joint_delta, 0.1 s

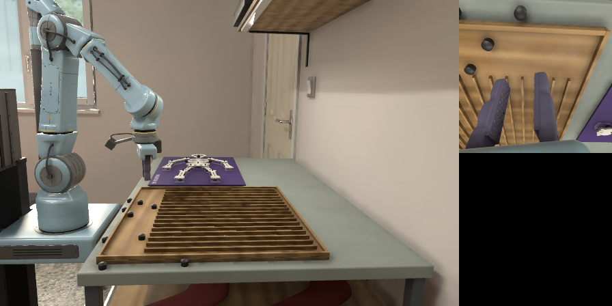R joints 6 0 -17 133 -14 56 -54, 337 -117 939, 0 1 -100, -27 96 1, 28. Torso joints 404. Base. Camera 495 -1087 1173, 8 98 -18, 100 -7 2

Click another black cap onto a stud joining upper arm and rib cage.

R547506455500500492412500
